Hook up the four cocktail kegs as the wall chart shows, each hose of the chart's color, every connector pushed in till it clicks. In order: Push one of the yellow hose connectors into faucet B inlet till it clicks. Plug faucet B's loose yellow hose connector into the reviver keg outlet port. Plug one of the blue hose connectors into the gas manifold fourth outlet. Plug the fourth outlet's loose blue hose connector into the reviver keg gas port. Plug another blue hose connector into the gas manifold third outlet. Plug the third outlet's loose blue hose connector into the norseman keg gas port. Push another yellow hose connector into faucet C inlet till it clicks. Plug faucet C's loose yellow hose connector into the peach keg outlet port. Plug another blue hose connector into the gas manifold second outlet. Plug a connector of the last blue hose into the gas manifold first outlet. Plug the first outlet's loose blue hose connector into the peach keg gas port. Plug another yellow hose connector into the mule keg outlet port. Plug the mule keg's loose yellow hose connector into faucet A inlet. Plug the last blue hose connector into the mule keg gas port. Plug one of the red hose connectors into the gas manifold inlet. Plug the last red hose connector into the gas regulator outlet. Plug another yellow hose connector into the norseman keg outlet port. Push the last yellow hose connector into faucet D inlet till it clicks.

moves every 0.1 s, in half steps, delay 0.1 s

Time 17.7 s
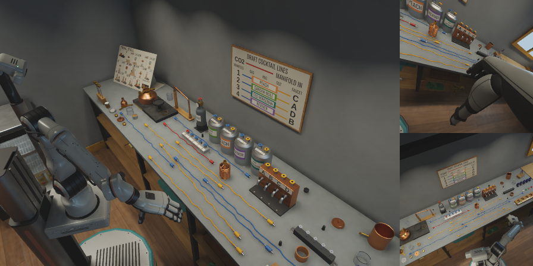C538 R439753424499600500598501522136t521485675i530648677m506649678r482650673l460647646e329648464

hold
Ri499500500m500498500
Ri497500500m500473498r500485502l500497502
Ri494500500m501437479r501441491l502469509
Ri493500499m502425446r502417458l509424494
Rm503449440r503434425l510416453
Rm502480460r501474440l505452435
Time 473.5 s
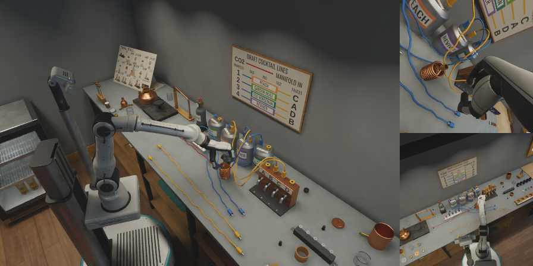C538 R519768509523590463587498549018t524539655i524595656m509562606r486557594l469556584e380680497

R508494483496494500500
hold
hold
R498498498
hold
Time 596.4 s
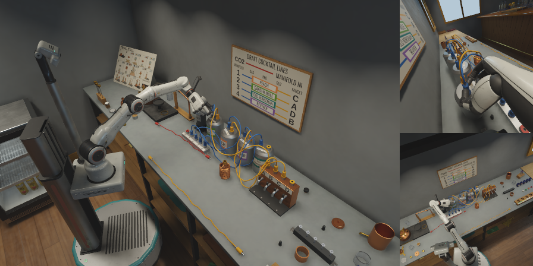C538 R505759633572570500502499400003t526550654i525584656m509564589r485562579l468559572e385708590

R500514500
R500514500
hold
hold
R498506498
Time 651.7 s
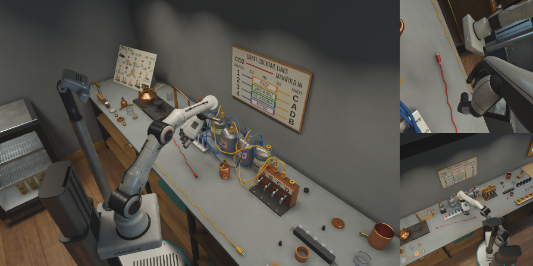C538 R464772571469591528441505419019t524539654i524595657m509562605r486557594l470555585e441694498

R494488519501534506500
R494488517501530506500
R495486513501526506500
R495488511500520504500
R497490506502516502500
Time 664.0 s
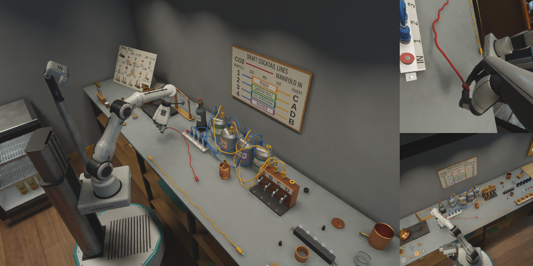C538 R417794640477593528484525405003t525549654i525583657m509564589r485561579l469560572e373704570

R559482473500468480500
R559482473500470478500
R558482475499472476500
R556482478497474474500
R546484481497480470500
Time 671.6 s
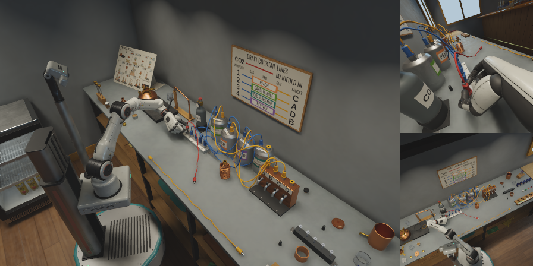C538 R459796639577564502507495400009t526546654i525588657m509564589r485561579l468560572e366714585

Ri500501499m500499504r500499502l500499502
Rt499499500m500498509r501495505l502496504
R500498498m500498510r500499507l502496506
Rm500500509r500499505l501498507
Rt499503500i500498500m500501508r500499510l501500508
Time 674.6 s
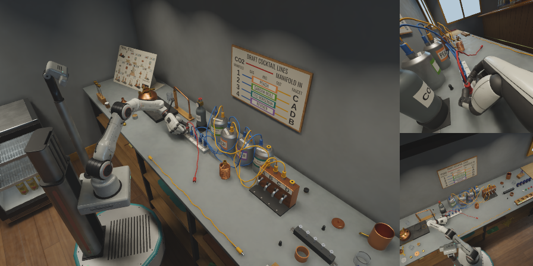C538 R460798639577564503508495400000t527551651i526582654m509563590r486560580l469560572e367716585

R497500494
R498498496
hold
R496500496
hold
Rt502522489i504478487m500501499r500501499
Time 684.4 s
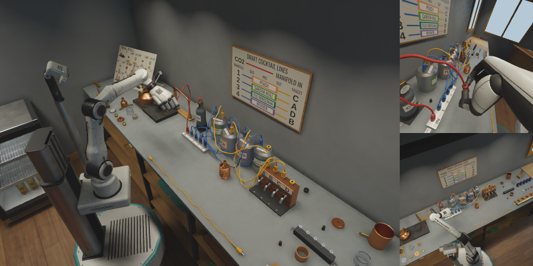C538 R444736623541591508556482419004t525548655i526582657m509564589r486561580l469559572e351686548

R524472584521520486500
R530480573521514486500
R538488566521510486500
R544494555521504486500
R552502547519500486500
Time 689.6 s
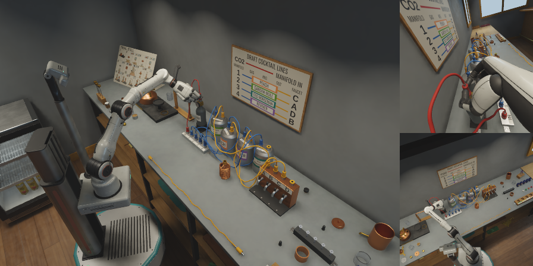C538 R484742661567567532546497411004t526548654i526582657m509564589r485561579l469559572e371710578

R500522500t502520490i504482490
R498508498t502523488i504479487
R498498496t502526486i503476485
R500494496t503529484i502473483
Rt503532482i503471480
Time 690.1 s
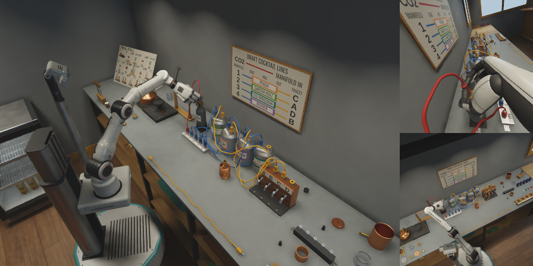C538 R484744661567567532546497411003t525549654i527582657m509564589r485561579l469559572e371710578

Rt504532481
hold
hold
Rt503526485i504476485
R500496496t501511495i501490495
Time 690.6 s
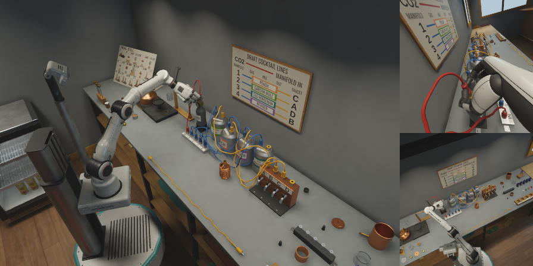C538 R484744661567567532546497411003t526549655i526582657m509564589r485561579l469559572e371710578

R500496498498500498500t500499500i500501500l500500501
R498494498496500498500t500499500l500500501
R500492498t500498500i500502500l501500500
R504492500t500497500i500502500l501500500
R504492502t500495500i499506500m500499502r500499501l501499501
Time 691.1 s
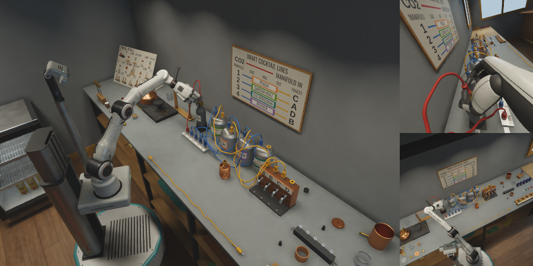C538 R484743661567567531546495411007t525546655i526585657m509564589r485561579l468559572e371711579

R504494502i499505500m500499508r501496504l501497504
Rt499499500m500499508r501497509l501498508
Rt499501500m500500509r500500507l501498507
Rm500499508r500500504l501500503
Rt500501500m500499506r500500503l501500502
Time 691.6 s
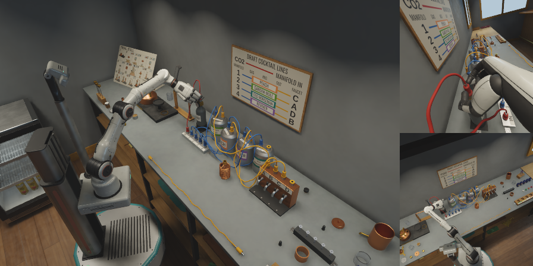C538 R485742661567567531546495411011t524543655i525590657m509562601r486558588l469556580e372712579

Rt500503500i500496500m500500504r500499506l501499505
R500496498t500505500i500494500
Ri500494500
Rt500499500i501494500
Rt501503498i501494497r500500499l500501499
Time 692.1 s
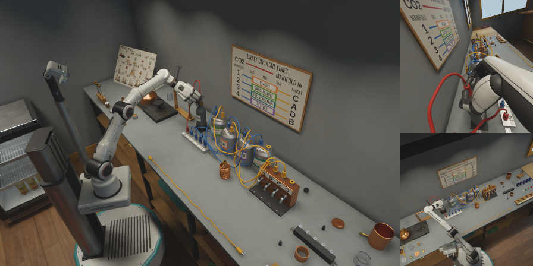C538 R485742661567567531546495411005t524547655i525584658m509562605r486557594l470555585e372712580

Rt502517492i503484490m500500496r500500496l500501497
Rt504529485i506475483r500500496l501500496
Rt504531483i506473481m500500495r500500496l501501496
Rt504531483i506471481m500500495r500500496l501501496
Rr500500496l501501496
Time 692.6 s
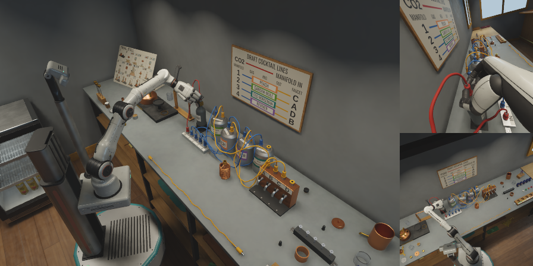C538 R485742662567567531546495411001t524550653i526582656m509562599r486557588l470556579e372712580

Rm500500496r500501496l501501497
Rm500500496r500501496l500501497
hold
R500496496m500500496r499501496l500501497
hold
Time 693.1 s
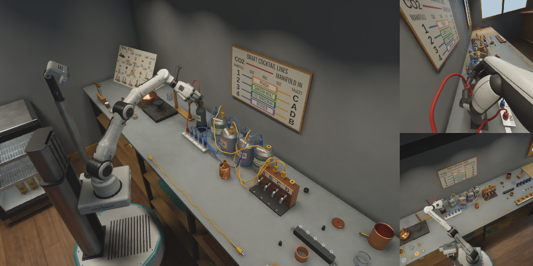C538 R485742662567567531546495411001t524550653i526582656m509562593r486558582l470558575e372712580

R500504496m500501497r499502498l500501498
R498514496
R500524498t505530484m500502498r500502499l500501499
R500534500
R500542502
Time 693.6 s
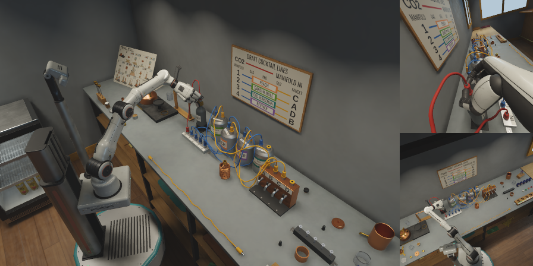C538 R485744661568566531546495411002t526550652i527582655m509564589r486560580l469560572e372712579

R498546504
R499538506
hold
R498538504
R500534500
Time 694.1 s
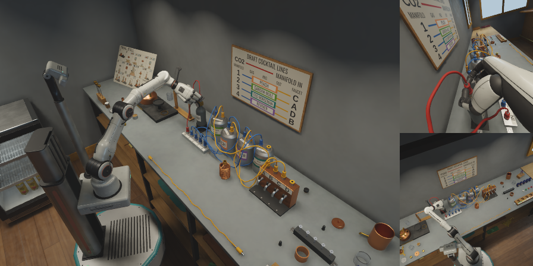C538 R485745662568566532546495411002t527550652i527582655m509565589r486561580l469560572e372712580

R498518498
R498502496
R498498498
hold
hold
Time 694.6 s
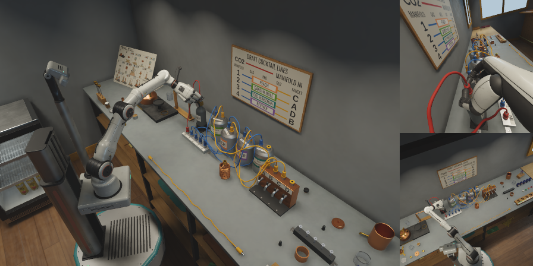C538 R485744661567567531546495411002t526550653i527582656m509565589r486561580l469560572e372712580

R498498498t502523489i504477487
Rt501508497i501491496
R498498496t500499500i501500500
Ri501501500
R494498497t500499499i500501499
R487496493t500499499i499501499
R476492487t500495500i499506499m500499503r500499502l500499502
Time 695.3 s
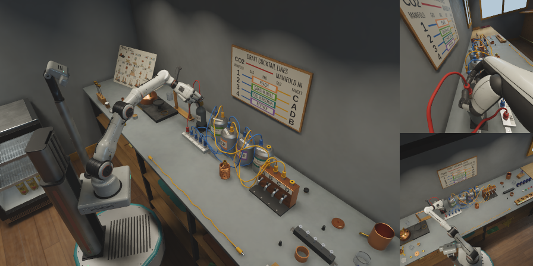C538 R484744661567567531546495411006t526547653i526585656m509565589r486561580l469560572e371711579

R464486482t499489502i498510500m500499508r500498506l500500504
R448484468t499493502m500499508r500499505l500498505
R439482457498500500500i499504501m499500509r500498509l501497508
R445476458496496500500m499499507
R458472470490492503500m500499506r500499506l501498504
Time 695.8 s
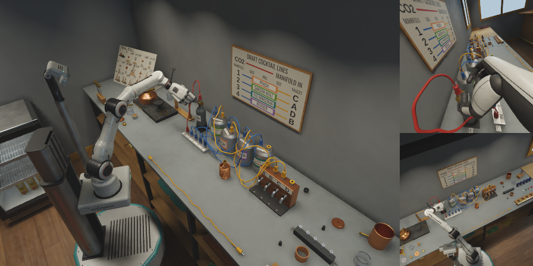C538 R472741654567567531547495412019t524539655i524595656m509563600r486558589l469556581e362698568

R463484476485486506500m500500503l501500502
R461498476479480506500m500500502r500500502l501500502
R459510476477476507500
R457516477475476507500
R457522477475476507500m500500501
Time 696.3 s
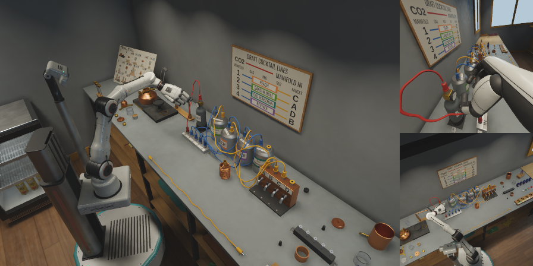C538 R461740647559575530562482423019t524539655i524595657m509562605r486557594l470556584e355690556

R457524479475474507500
R455526479475474507500
R455526477475474507500
R455526477475474507500
R453524475473474509500
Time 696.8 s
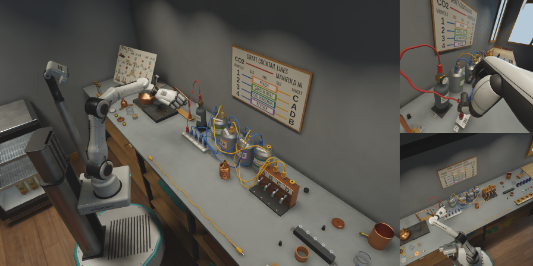C538 R449748641548585524579470447018t524539655i524595657m509562605r486557594l470556584e348685545

R449524474473474509500
R445522472475474509500
R442520470475474509500
R442518470475474507500
R440520468475474509500
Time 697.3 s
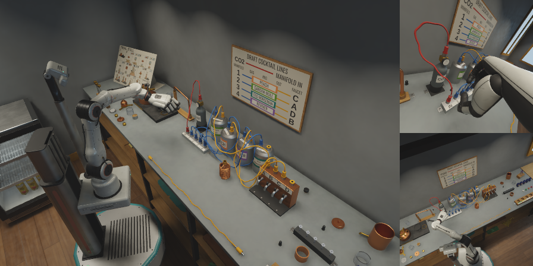C538 R433755634537592512591466477018t524539655i524595657m509562605r486557594l470556584e342682533

R436520469475474509500
R436518469473474509500
R436520469473476509500
R436522471475474509500
R436522471475474509500
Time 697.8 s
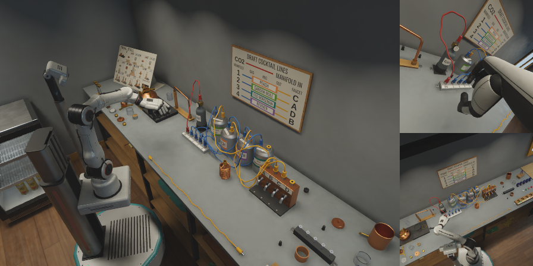C538 R416761625530595496595470508018t524539655i524595657m509562605r486557594l470556584e338681521

R437522473475474509500
R437524475475474509500
R437526473473474509500
R437528473473474509500
R437528475475474509500
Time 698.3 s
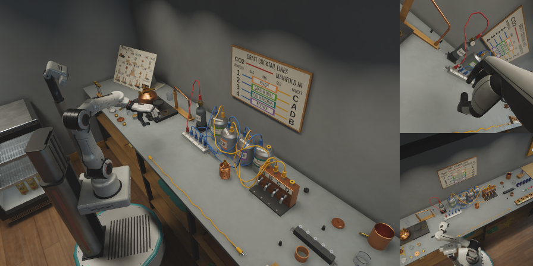C538 R398768616527594480591482538018t524539655i524595657m509562605r486557594l470556584e337681513

R439526475477476509500
R443526476479480508500
R449522480481482506500
R458518481485486506500
R468512485489490505500
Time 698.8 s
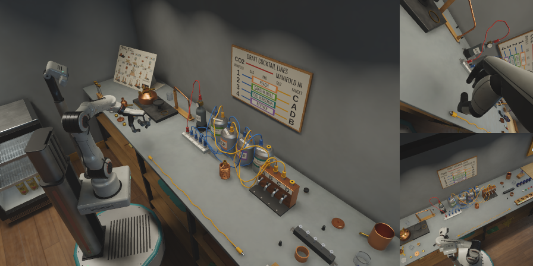C538 R383775610529590467581496559018t524539655i524595657m509562605r486557594l470556584e338682509

R483506492
R496500496
R500498498500500502500
hold
hold
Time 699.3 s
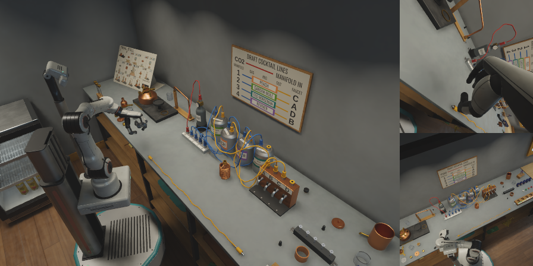C538 R379776608528589464579500562018t524539655i524595657m509562605r486557594l470556584e338682509

B501498500
B503494500
B505489500
B508484500
B510480500
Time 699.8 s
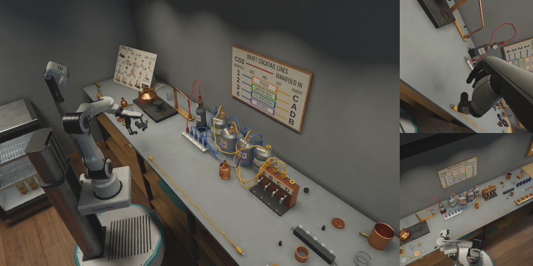C538 R381776605528589464579500562018t524539655i524595657m509562605r486557594l470556584e341682505

B512476500
B513472500
B515468500
B517464500
B519461500
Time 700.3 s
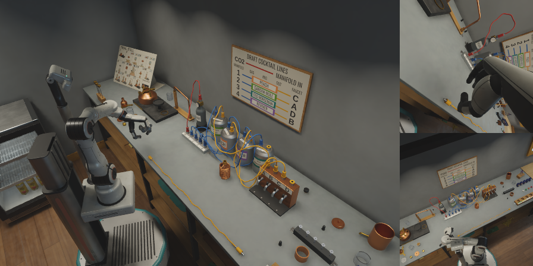C538 R391776592528589464579500562018t524539655i524595657m509562605r486557594l470556584e352682491

B521457500
B523454500
B524450500
B525448500
B527445500
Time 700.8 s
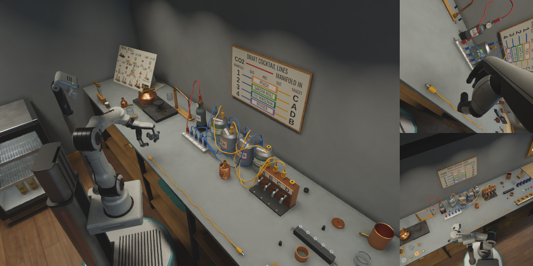C538 R408776570528589464579500562018t524539655i524595657m509562605r486557594l470556584e369682468

B528442500
B529440500
B530438500
B531437500
B532435500
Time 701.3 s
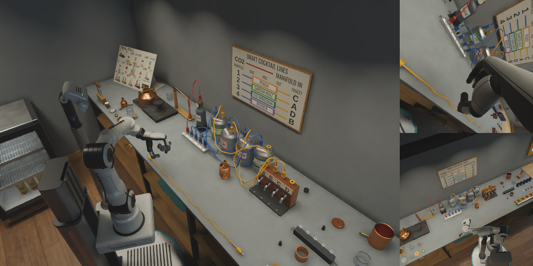C538 R430776541528589464579500562018t524539655i524595657m509562605r486557594l470556584e391682439

B531435499
B532434499
B533432500
B533432500
B532434500
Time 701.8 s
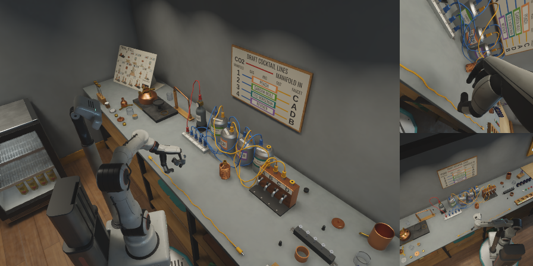C538 R455776509528589464579500562018t524539655i524595657m509562605r486557594l470556584e416682407

B532433500
B532434500
B532434500
B531435500
B530439500
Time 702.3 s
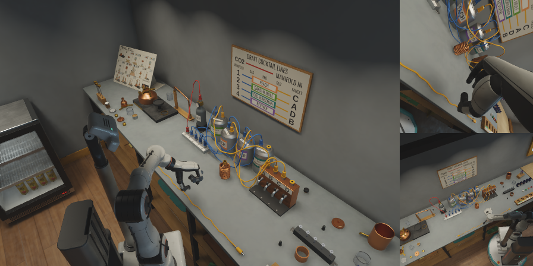C538 R479776477528589464579500562018t524539655i524595657m509562605r486557594l470556584e440682375

B530439500
B528442500
B526445500
B525448500
B525449500
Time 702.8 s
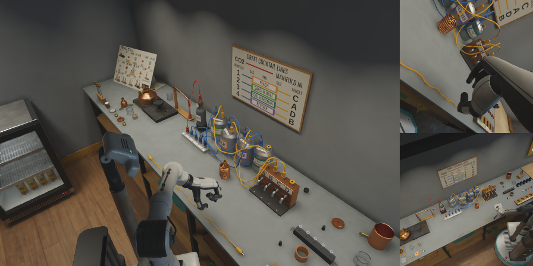C538 R500776449528589464579500562018t524539655i524595657m509562605r486557594l470556584e461682347

B523453500
B521456500
B519460500
B517464500
B516468500
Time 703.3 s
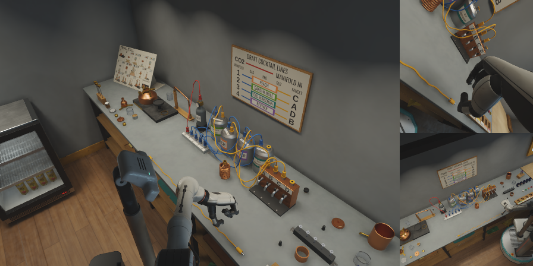C538 R517776427528589464579500562018t524539655i524595657m509562605r486557594l470556584e476682326

B514472500
B512476500
B510480500
B508484500
B505488500
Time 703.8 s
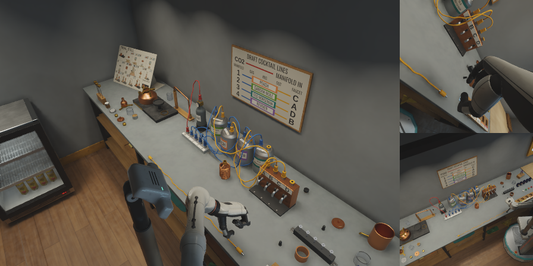C538 R526776415528589464579500562018t524539655i524595657m509562605r486557594l470556584e485682315

B503492500
hold
hold
hold
hold
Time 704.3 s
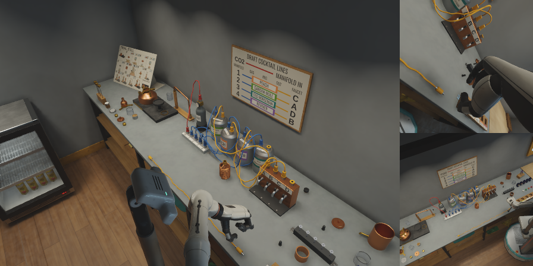C538 R527776413528589464579500562018t524539655i524595657m509562605r486557594l470556584e486682313

hold
R502516496
R504536496
R506550495
R506556495
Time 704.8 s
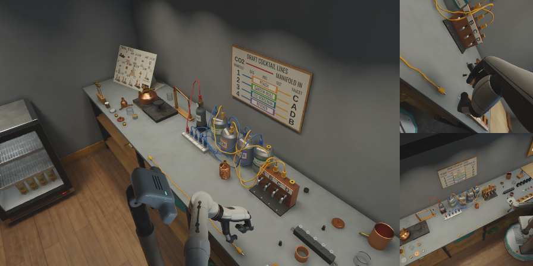C538 R528781412528589464579500562018t524539655i524595657m509562605r486557594l470556584e486681316

R504554496
R502550496
R500540498
R500530498
R502516498
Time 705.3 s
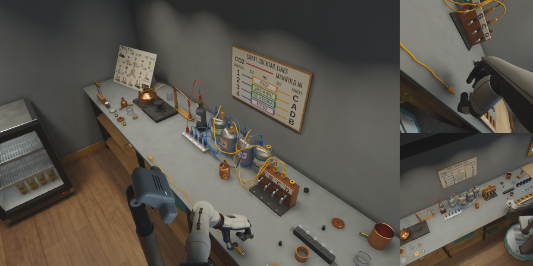C538 R528794412528589464579500561018t524539655i524595657m509562605r486557594l470556584e486681323

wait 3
R500498498
hold
hold
R502500500
hold
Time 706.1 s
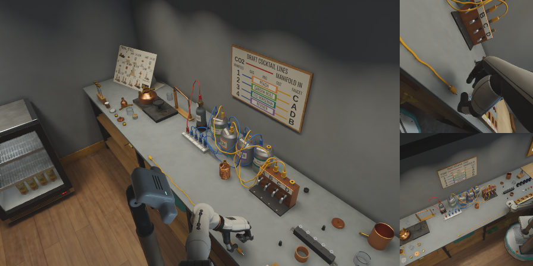C538 R528796412528589464579500562018t524539655i524595657m509562605r486557594l470556584e486681323

hold
hold
R498512498489500489500t500502499i500498499
R498528496476500481500t500505498i501494498m500500497r500500497l500500498
R496538498469500477500t500502499i500497499m500500499r500500499l501500500
